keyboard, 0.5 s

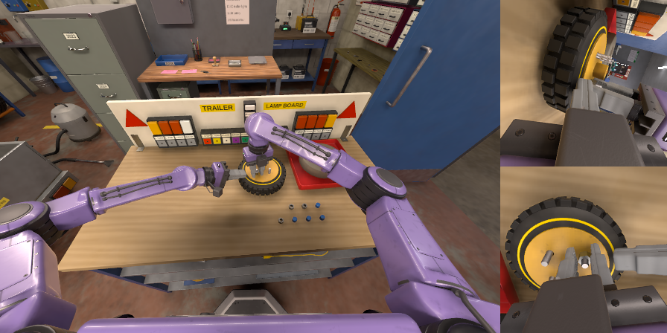R 27 493 415, 0 100 0, -94 0 -34, 22. L -31 502 414, 85 36 39, 33 -93 15, 0. Base. Head -1 48. Camera 569, 0 74 67, 100 0 0

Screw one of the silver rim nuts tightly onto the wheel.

R> q2 x21
